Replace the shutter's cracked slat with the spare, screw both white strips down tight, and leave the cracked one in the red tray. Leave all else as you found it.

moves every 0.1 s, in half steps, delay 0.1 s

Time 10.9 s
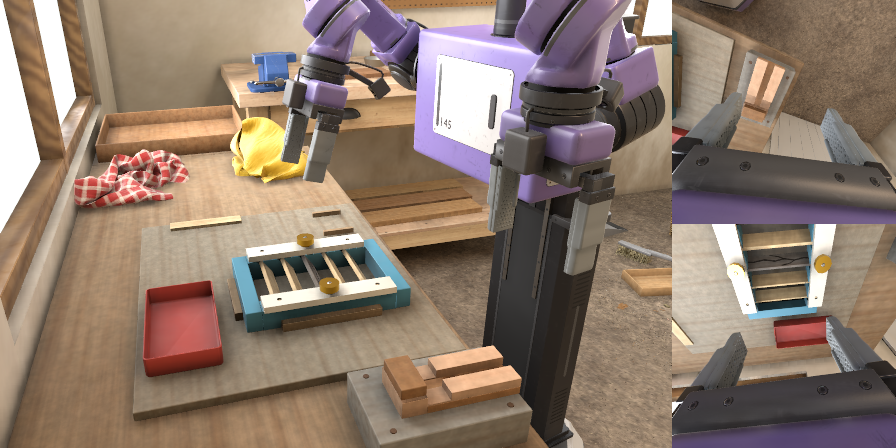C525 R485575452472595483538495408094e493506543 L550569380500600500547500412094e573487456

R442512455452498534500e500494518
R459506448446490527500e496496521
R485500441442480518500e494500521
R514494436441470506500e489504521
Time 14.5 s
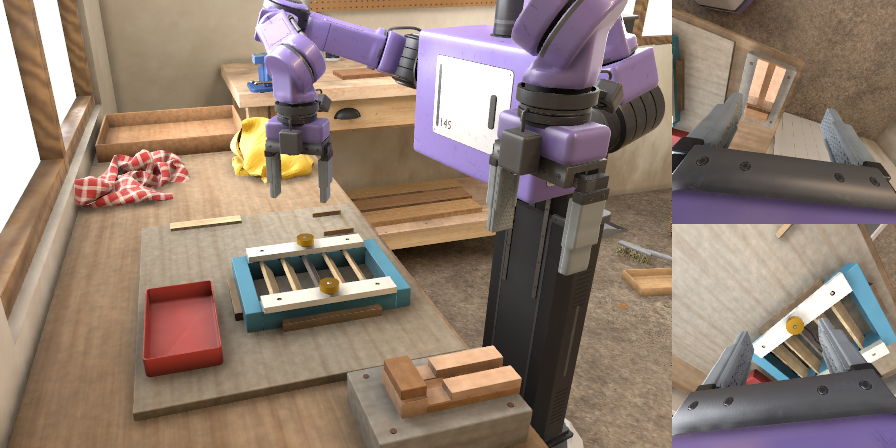C525 R484595477500600500596500472062e473532560 L549570381500600500539500408077e573487456

R501504498500548500500e504486496 L451528549500614500487e525490499
R500504496500556500500 L446530554500624500500e523490494
R502506496500560500500 L444532555500626500500e521492488
R500506496500562500500 L444532555502626501500e519494485
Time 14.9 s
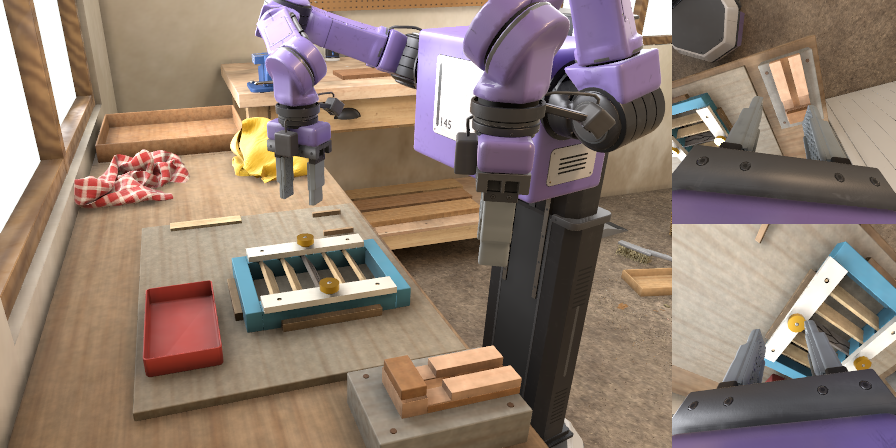C525 R485596477500600500581500442048e475529559 L539576390500600500461500408048e578485455

R502506496500562500500 L445532555502626501500e513496482
R502504496500560500500 L445532555502628501500e512498477
R502504496498560499500 L445532555500628500500e512498468
R502504496498560499500 L445532555499628502500e509500460
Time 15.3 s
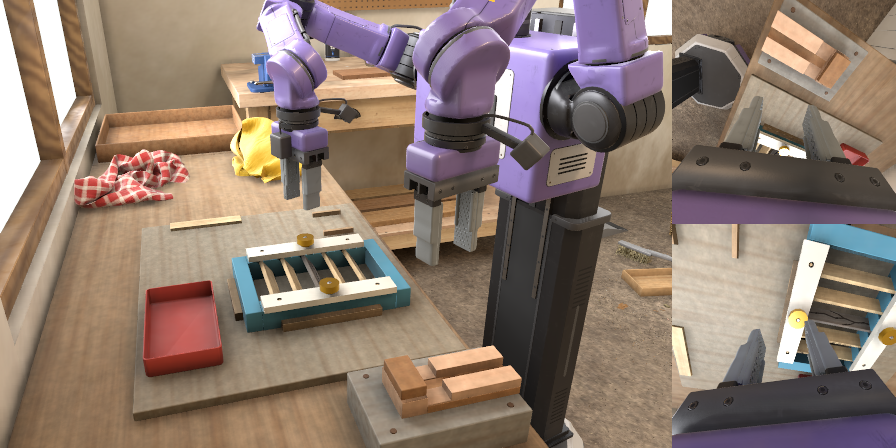C525 R485597476500600500558500418048e476526558 L530581399501600500412501453048e579484453

R500506496500562500500 L445530555501626503500e505502453
R502506496500562500500 L445532555502626501500e498506450
R500506496500562500500 L446532554502626501500e493512447
R502506496500562500500 L446532554502626501500e487516446
